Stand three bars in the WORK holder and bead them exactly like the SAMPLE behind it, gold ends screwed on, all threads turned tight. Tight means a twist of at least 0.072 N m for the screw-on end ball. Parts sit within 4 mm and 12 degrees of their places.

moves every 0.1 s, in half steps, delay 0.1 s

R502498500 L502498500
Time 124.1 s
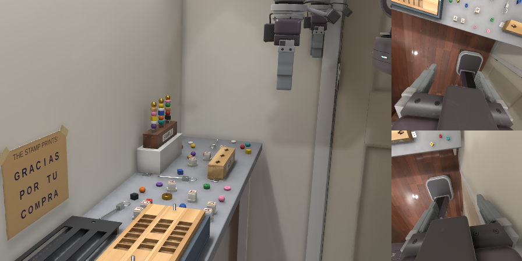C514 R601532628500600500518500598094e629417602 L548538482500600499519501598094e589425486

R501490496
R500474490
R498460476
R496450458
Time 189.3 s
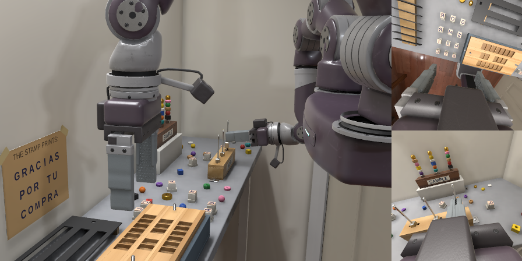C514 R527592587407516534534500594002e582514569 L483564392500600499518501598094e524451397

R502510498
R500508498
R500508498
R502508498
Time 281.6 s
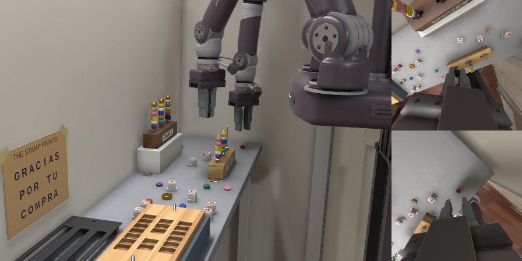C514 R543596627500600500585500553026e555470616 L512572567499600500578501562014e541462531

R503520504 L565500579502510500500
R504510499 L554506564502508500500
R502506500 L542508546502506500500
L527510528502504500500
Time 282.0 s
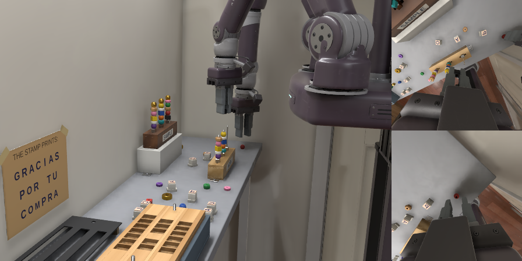C514 R544601628500600500585500553026e553475620 L524573582499600500583501556014e548465539

L515508516
L507508507
L502508502500502500500
L502506500
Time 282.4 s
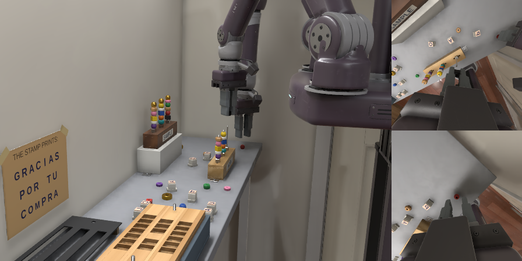C514 R544601628500600500585500553026e553476620 L526575585500600500584500555014e550468543

L502504500500500500500
L502502498
L502500498
L502500498
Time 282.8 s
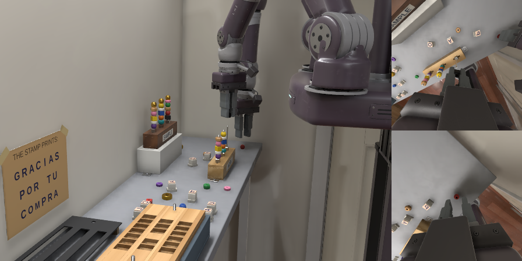C514 R544601629500600500585500553026e553476620 L527576586500600500584500555014e550468543

hold
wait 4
L501498496
hold
L501498496
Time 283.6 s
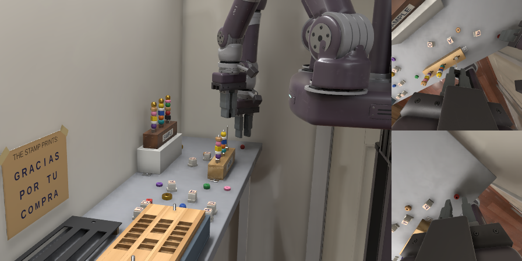C514 R544601628500600500585500553026e553476620 L527576585500600500584500555014e549468543

hold
hold
L502510498
L502522498
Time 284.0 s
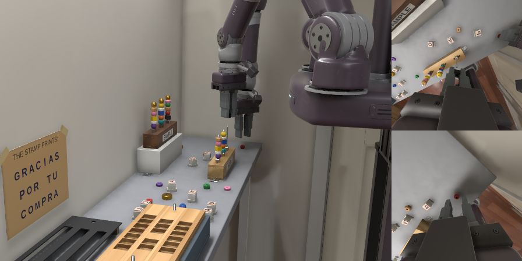C514 R544601628500600500585500553026e553476620 L527577585500600500584500555014e549468543

L500524498
R502500498 L502526498
R502514498 L502532498
R501528496e493530507 L502540498
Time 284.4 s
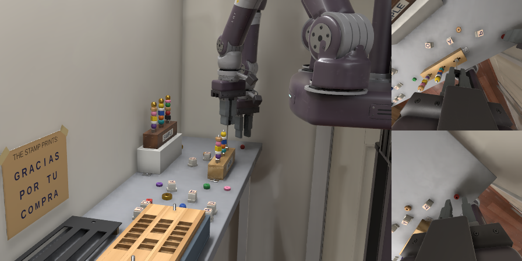C514 R544603628500600500585500553026e553477620 L527584585500600500584500555014e548473546

R501538496e493538507 L500550498e499522506
R502538498500500500500e491540509 L500552498e490534524
R502528498e493528509 L502546498e489530520
R500516498500500500483 L502538498e494528513
